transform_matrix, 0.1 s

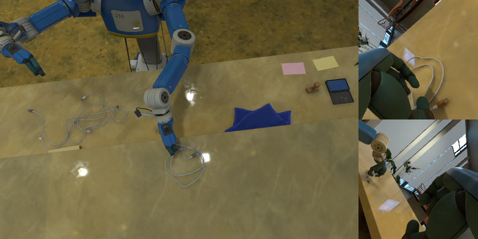R 643 -167 481, 37 39 -84, 45 72 53, 17, tips 17 24 107, 17 70 108, 6 43 74. L 820 304 284, 12 6 -99, -89 -44 -13, 9, tips 18 -30 106, 18 -64 107, 6 -43 74. Base. Camera 1065 406 1226, -36 -7 -93, -9 100 -5
right matrix: -0.811 0.450 0.373 0.643 0.577 0.717 0.390 -0.167 -0.092 0.532 -0.842 0.481; gripper: 0.017; thumb: 0.017 0.024 0.107; index: 0.017 0.070 0.108; middle: 0.006 0.043 0.074
left matrix: 0.439 -0.891 0.118 0.820 -0.898 -0.435 0.060 0.304 -0.002 -0.133 -0.991 0.284; gripper: 0.009; thumb: 0.018 -0.030 0.106; index: 0.018 -0.064 0.107; middle: 0.006 -0.043 0.074
base: 0.000 0.000 0.000

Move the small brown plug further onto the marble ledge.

right matrix: -0.811 0.450 0.373 0.642 0.577 0.718 0.390 -0.167 -0.092 0.532 -0.842 0.481; index: 0.017 0.070 0.107; middle: 0.007 0.043 0.074
left matrix: 0.451 -0.885 0.118 0.823 -0.892 -0.447 0.063 0.301 -0.003 -0.133 -0.991 0.276; gripper: 0.010; thumb: 0.018 -0.029 0.106; index: 0.018 -0.065 0.108; middle: 0.006 -0.044 0.073
